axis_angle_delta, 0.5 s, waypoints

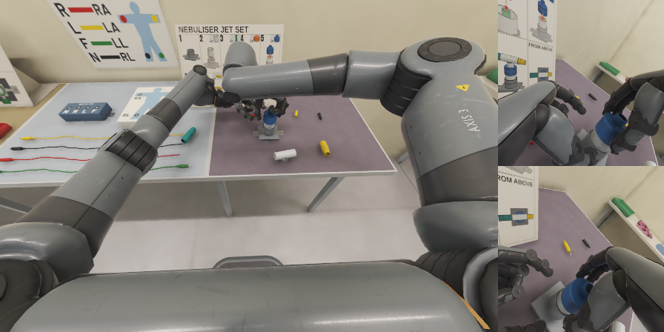R 612 -93 95, -1 -1 -100, 32 -95 1, 58, tips 17 10 123, 27 83 125, 6 84 125, -13 40 67. L 652 -51 75, -60 -71 -38, -76 65 -1, 35, tips 17 -11 123, 27 -81 125, 6 -43 75, -13 -40 67. Base. Camera 122 -3 483, 57 -2 -82, -4 -100 0

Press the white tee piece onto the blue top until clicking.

right position: 0.0 0.0 0.0; gripper: 5.7; thumb: -0.1 -0.1 0.0; index: 0.0 0.0 0.0; middle: 0.0 0.1 0.0; ring: 0.0 0.0 0.0
left position: 0.3 0.4 0.2; rotation: 0.79 -0.39 -0.48 0.1; gripper: 4.8; thumb: 0.0 1.0 0.1; index: 0.1 -1.2 0.1; middle: 0.0 -0.6 2.2; ring: 0.0 0.0 0.0
base: 0.0 0.0 0.0
